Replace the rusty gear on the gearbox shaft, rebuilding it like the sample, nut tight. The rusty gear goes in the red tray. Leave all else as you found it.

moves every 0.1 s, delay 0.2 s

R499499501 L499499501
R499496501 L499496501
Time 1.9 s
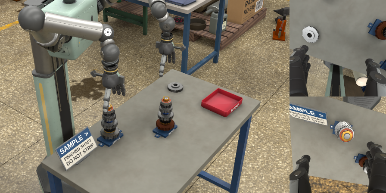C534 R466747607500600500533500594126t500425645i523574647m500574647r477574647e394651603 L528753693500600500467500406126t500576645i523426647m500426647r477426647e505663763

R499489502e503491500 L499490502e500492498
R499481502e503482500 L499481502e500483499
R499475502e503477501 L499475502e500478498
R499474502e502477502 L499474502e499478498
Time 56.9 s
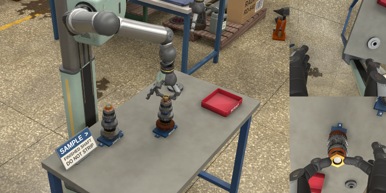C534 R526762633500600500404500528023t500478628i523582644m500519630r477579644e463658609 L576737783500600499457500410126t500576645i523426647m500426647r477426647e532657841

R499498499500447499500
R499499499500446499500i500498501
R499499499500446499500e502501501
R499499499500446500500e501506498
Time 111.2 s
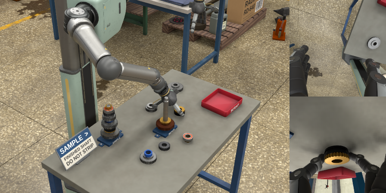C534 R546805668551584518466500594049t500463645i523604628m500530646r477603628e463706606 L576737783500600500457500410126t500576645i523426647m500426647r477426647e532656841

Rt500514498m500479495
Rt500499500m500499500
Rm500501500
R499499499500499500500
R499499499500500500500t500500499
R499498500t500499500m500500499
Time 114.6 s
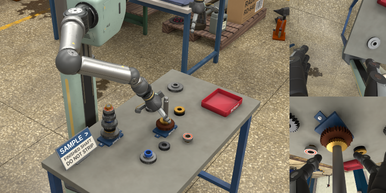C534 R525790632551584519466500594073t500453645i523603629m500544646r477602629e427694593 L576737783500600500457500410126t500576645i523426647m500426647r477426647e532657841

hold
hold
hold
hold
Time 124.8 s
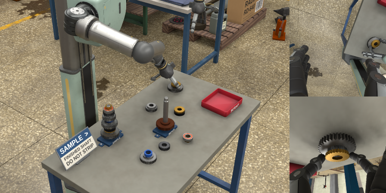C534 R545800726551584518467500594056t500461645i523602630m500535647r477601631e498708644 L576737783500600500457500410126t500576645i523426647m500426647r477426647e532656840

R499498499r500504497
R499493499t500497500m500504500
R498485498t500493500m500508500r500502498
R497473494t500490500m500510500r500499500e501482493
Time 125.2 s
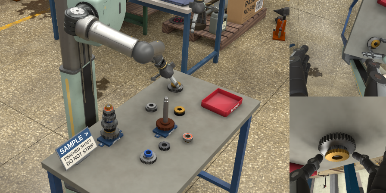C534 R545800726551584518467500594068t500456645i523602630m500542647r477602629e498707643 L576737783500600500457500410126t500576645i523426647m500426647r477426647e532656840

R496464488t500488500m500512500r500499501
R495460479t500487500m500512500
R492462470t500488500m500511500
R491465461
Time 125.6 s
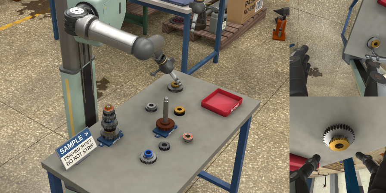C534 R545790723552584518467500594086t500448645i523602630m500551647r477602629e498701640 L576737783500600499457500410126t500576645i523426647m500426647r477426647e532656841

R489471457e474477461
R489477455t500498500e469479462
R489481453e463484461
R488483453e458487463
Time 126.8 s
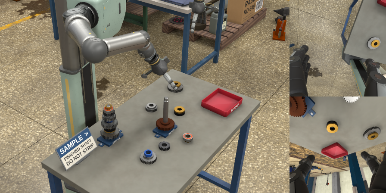C534 R532760666551584518467500594108t500436645i523602630m500562647r477602629e448681597 L576737783500600499457500410126t500576645i523426647m500426647r477426647e532656841

R488499452e459504495
R490514457e468508497
R492529463
R494541476
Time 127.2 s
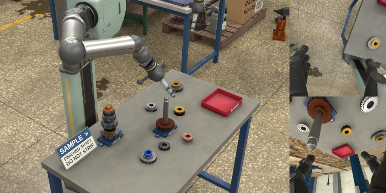C534 R527756644551584518467500594108t500436645i523602630m500562647r477602629e428681593 L576737783500600500457500410126t500576645i523426647m500426647r477426647e532656841

R496547488
R498551495
R499551499
R499547501
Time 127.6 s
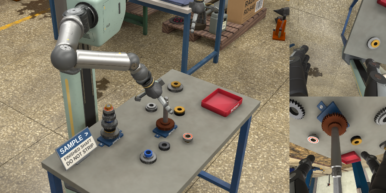C534 R525776632551584518467499594108t500436645i523602630m500562647r477602629e423690593 L576737783500600500457500410126t500576645i523426647m500426647r477426647e532656840

R499542501e515515502
R499530501
R499517500
R499508501
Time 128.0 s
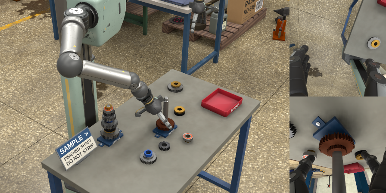C534 R525794632551584518467499594108t500436645i523602630m500562647r477602629e428696593 L576737783500600500457500410126t500576645i523426647m500426647r477426647e532656841

hold
hold
hold
R499499500
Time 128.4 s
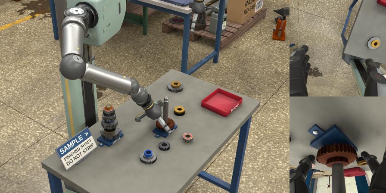C534 R525799633551584518467500594108t500436645i523602630m500562647r477602629e429698593 L576737783500600500457500410126t500576645i523426647m500426647r477426647e532656841

Rt500503500m500499500
R500499500500499499500t500506500m500496500
R501499500
Rm500496500
R500499500500499500500m500496500
Rm500495500
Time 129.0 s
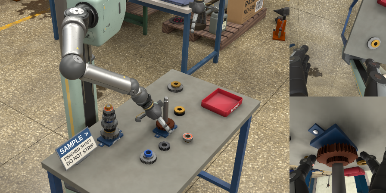C534 R526799632552584519466500594100t500441645i523602630m500559647r477602629e429698593 L576737783500600500457500410126t500576645i523426647m500426647r477426647e532656841

Rt500502500m500495500
R499499501t500503500m500495500
Rt500503500m500495500
Rt500503500m500495500
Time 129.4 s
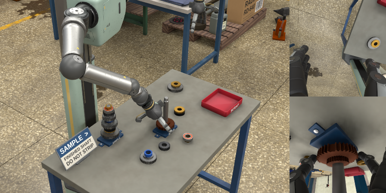C534 R526799632551584519465500594094t500442645i523602630m500554647r477602629e429698593 L576737783500600500457500410126t500576645i523426647m500426647r477426647e532656841

R499499500500501500500t500503500m500495500
Rt500504500m500495500
Rt500504500m500501500
Rt500506501m500490500
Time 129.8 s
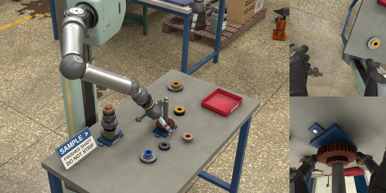C534 R526799633551584519466500594087t500445645i523602630m500550647r477602629e429698593 L576737783500600500457500410126t500576645i523426647m500426647r477426647e532656841

Rt500520500i500496503m500468496r500496504
Rt500534496i500494505m500448486r500494505
R499499500500501500500t500538494i500494505m500444482r500494505
Rt500540493i500494505m500444481r500494505
Ri500494505r500494505
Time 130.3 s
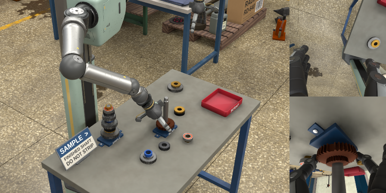C534 R526799633551584518467500594081t500448645i523597634m500547647r477598633e429698593 L576737783500600500457500410126t500576645i523426647m500426647r477426647e532656841

Ri500493505r500493505
R499494500i500493504m500444480
R499488500
R499481500i500495503r500496503
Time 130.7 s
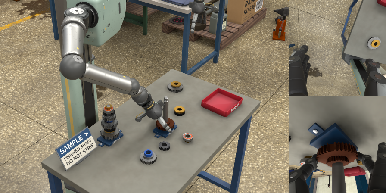C534 R526799633551584518467500594081t500448645i523589639m500547647r477590639e429698593 L576737783500600500457500410126t500576645i523426647m500426647r477426647e532656841

R499474500i500493504r500495503
R499471501
R499471501r500499500
R498467500t500539493r500499500
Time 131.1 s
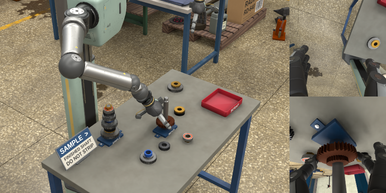C534 R526794633551584518467500594081t500448645i523584643m500547647r477586642e428696593 L576737782500600500457500410126t500576645i523426647m500426647r477426647e532656841

R498467500i500498501r500498501
R498469500r500496502
R498472500e495489499
R498472500e495489499
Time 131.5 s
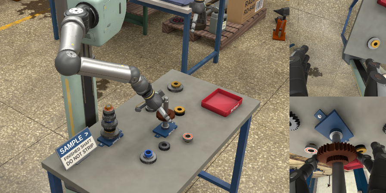C534 R525783633551584518467500594081t500448645i523580644m500547647r477584643e424693593 L576737782500600500457500410126t500576645i523426647m500426647r477426647e532656841

R498472500r500497501e495490499
R498472500e496491499
R498472499e498493499
R498473499r500498501e497494500
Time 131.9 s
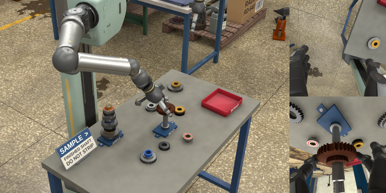C534 R525775633551584518467499594081t500448645i523580645m500547647r477580644e423689592 L576737783500600500457500410126t500576645i523426647m500426647r477426647e532656841

R498473500e496492500
R498473499e499492500 Le502497497
R498473499e498490501
R498473500
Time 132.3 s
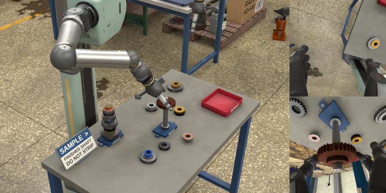C534 R525766633551584518467499594081t500448645i523580645m500547647r477578645e421686592 L576737783500600500457500410126t500576645i523426647m500426647r477426647e532656841

R498472500499500499500
R498471499
R499474500
R506482507
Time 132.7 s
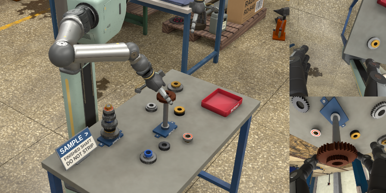C534 R525755632552584518467500594081t500448645i523580645m500547647r477578645e419682593 L576737782500600500457500410126t500576645i523426647m500426647r477426647e532656841

R517495514501501500500
R529504520501502500500
R536509526501502501500
R538511529502502500500
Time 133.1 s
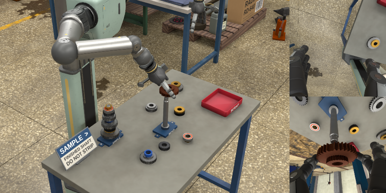C534 R532753637552584518468499595081t500448645i523580645m500547647r477578645e428681593 L576737782500600500457500410126t500576645i523426647m500426647r477426647e532656840

R537513529502502500500
R536515528501503500500e551504514
R535515528501503500500e549504517
R536515527501502500500e545506519
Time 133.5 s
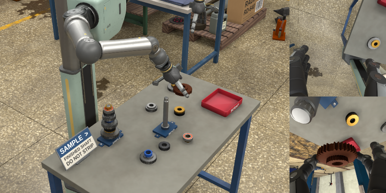C534 R548759648551584518471497596081t500448645i523580645m500547647r477578645e445682596 L576737783500600500457500410126t500576645i523426647m500426647r477426647e532656841

R536516526501502500500e545511522
R537515527502503500500e542512524
R536515527502503500500e540512526
R536515527501503499500e538513529
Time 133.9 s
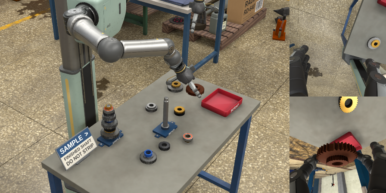C534 R564767660551584518474495597081t500448645i523580645m500547647r477578645e466685605 L576737783500600500457500410126t500576645i523426647m500426647r477426647e532656841

R537515528501502499500e537514532
R536515526501502500500e535514535
R535515526501503500500e532515537
R535515526502503499500e531515540
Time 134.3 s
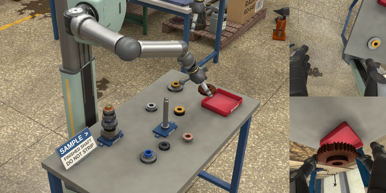C534 R583776674551584518478493597081t500448645i523580645m500547647r477578645e486692621 L576737783500600500457500410126t500576645i523426647m500426647r477426647e532656841

R534518525
R531519522501502500500
R525517518501502500500
R515514511
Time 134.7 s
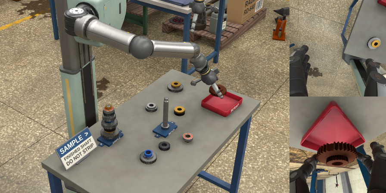C534 R599785686552584518482490598081t500448645i523580645m500547647r477578645e498699639 L576737783500600500457500410126t500576645i523426647m500426647r477426647e532656841

R506509504500501499500
R501503500
hold
hold
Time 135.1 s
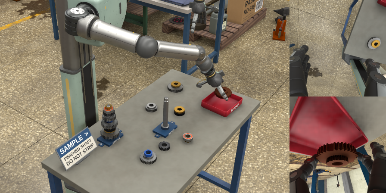C534 R604791689552583518483490598081t500448645i523580645m500547647r477578645e501703647 L576737783500600500457500410126t500576645i523426647m500426647r477426647e532656841

hold
hold
hold
R497496499
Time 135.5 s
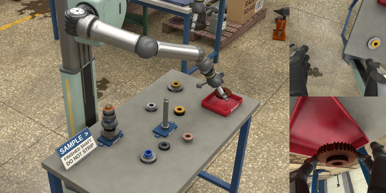C534 R604791689552583518483490598081t500448645i523580645m500547647r477578645e501704648 L576737783500600500457500410126t500576645i523426647m500426647r477426647e532656841

hold
hold
hold
Ri500507496r500507496
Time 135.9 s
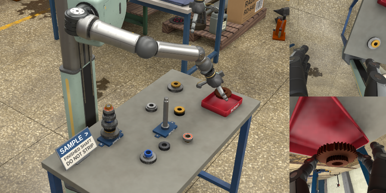C534 R604791689552583518483490598081t500448645i523580645m500547647r477578645e501704647 L576737783500600500457500410126t500576645i523426647m500426647r477426647e532656841

Ri500516490r500519489
Ri500518488r500519489
Ri500517488r500518487
Ri500511491r500511491
hold
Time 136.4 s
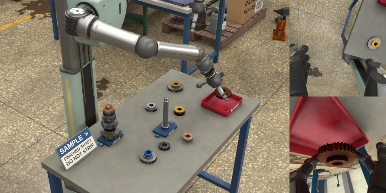C534 R604791689552583518483490598081t500448645i523592637m500547647r477593637e501704647 L576737783500600500457500410126t500576645i523426647m500426647r477426647e532656841

Ri500502498m500445481r500506495
Rt500540492i500504496
R498496500
hold
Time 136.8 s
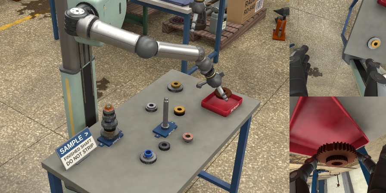C534 R604791689552583518483490598081t500448645i523600631m500546646r477603629e501704647 L576737783500600500457500410126t500576645i523426647m500426647r477426647e532656841

hold
hold
R498501499
R498506498
R497513498
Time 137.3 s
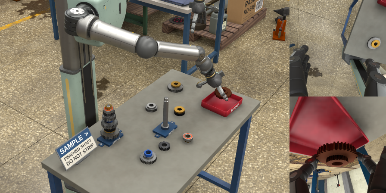C534 R604790689552583518483490598081t500448645i523602630m500547646r477604627e501703647 L576737783500600500457500410126t500576645i523426647m500426647r477426647e532656841

R498516498
R498516498
R498513498
R498508499
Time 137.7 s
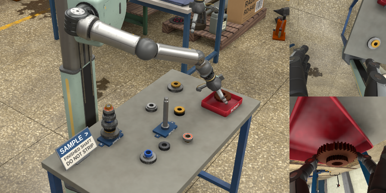C534 R604797688552583518483490598081t500448645i523602630m500547646r477604627e501707649 L576737783500600500457500410126t500576645i523426647m500426647r477426647e532656841

R497504500
R498500500
R498500500
hold
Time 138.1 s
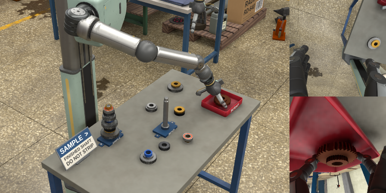C534 R604802688553583518483490598081t500448645i523602630m500547646r477604627e501711652 L576737783500600500457500410126t500576645i523426647m500426647r477426647e532656841

hold
R498501500t500530496i500502498m500456489r500499501
Rt500510500i500501499m500484499r500499500
R498501499501499500500t500499500i500501500m500500501r500500499
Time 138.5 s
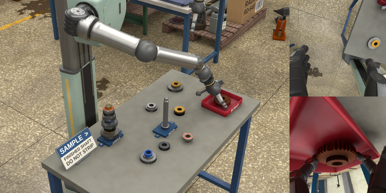C534 R604802688553583517483491598081t500448645i523602630m500547646r477604627e501711652 L576737783500600499457500410126t500576645i523426647m500426647r477426647e532656841

R498500499m500501500r500501499
R498499498i500501499r500501500
R498499499502501501500t500499500i500499501m500500499r500499501
R498499499t500496500i500498502m500502500r500499501
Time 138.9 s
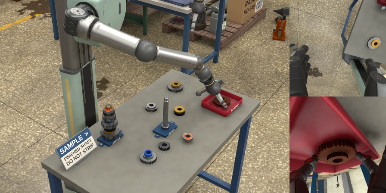C534 R604802688553583517482491598084t500447645i523601630m500548647r477604627e501711652 L576737783500600499457500410126t500576645i523426647m500426647r477426647e532656841

Rt500493500i500501500m500507500
Rt500489500m500510500
Rt500489500
Rt500491500
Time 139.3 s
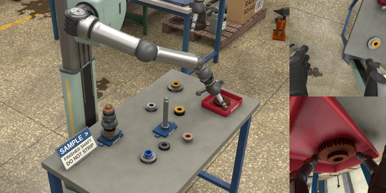C534 R604802688552583518483490598088t500445645i523601631m500551647r477601630e501711652 L576737783500600500457500410126t500576645i523426647m500426647r477426647e532656841

Rt500494499
hold
hold
R498499499t500498499
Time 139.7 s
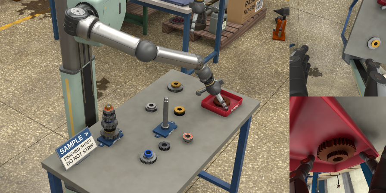C534 R604802688552583517483490598105t500436645i523601630m500558647r477601630e501711652 L576737783500600499457500410126t500576645i523426647m500426647r477426647e532656841

Rt500499500
Rt500501500
hold
Rt500502500
Rt500503501r500502498
Rt500503501
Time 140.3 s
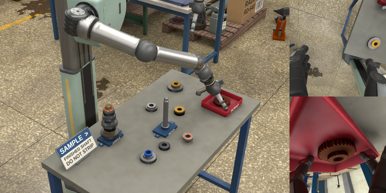C534 R604802688552583517483490598104t500436644i523601630m500558647r477601631e501711652 L576737783500600500457500410126t500576645i523426647m500426647r477426647e532656841

Rt500504501
R499498500t500504501
Rt500504501
R499498500
R498498500t500501500
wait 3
